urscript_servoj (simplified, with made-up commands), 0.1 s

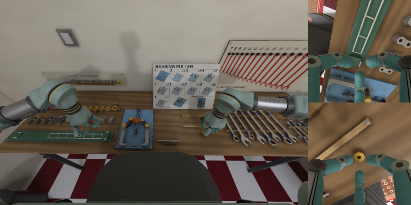R joints 93 61 -108 125 -125 91 15, 399 -290 50, 0 0 -100, -92 -40 0, 28, tips 0 -23 146, 19 11 145, -18 10 145. L joints 66 67 -63 128 -138 123 66, 382 322 100, 0 0 -100, 66 75 0, 24, tips 0 20 133, 17 -10 133, -17 -10 133. Torso joints 330. Base. Head 0 46. Camera 120 0 567, 69 0 -73, 0 -100 0
right: servoj([1.6313, 1.0637, -1.8872, 2.1890, -2.1876, 1.5891, 0.2610])
right: rq_move(204)
right: set_thumb([0.000, -0.023, 0.146])
right: set_index([0.019, 0.011, 0.145])
right: set_middle([-0.018, 0.010, 0.145])
left: servoj([1.1523, 1.1653, -1.1037, 2.2419, -2.4019, 2.1422, 1.1441])
left: rq_move(211)
left: set_thumb([0.000, 0.020, 0.133])
left: set_index([0.017, -0.010, 0.133])
left: set_middle([-0.017, -0.010, 0.133])
set_torso([0.330])
set_base([0.000, 0.000, 0.0000])
set_head([0.0015, 0.7986])

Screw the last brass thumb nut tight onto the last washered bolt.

right: servoj([1.5568, 1.0467, -1.8993, 2.1635, -2.2365, 1.5300, 0.2960])
right: rq_move(196)
right: set_thumb([0.000, -0.025, 0.147])
right: set_index([0.022, 0.012, 0.147])
right: set_middle([-0.021, 0.012, 0.147])
left: rq_move(212)
left: set_index([0.018, -0.010, 0.133])
set_base([0.000, 0.000, -0.0003])
